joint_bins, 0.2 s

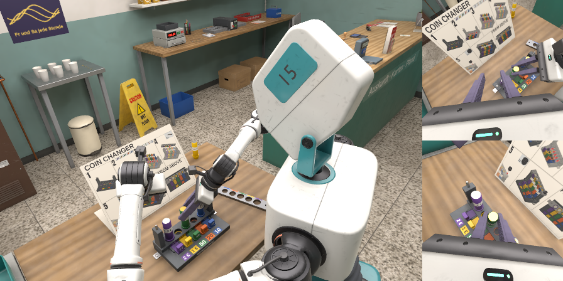R joints 89 24 -94 116 -128 71 69, 484 26 106, 53 30 -79, 50 -87 0, 28. L joints 79 45 -53 106 -96 86 8, 527 128 247, 39 -43 -82, -75 -66 -2, 45. Torso joints 312. Base. Camera -29 600 878, 46 -71 -53, -86 -51 -6

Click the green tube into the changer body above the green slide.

126 128 127 127 125 127 128 0 128 128 128 127 128 128 128 90 128 128 128 128
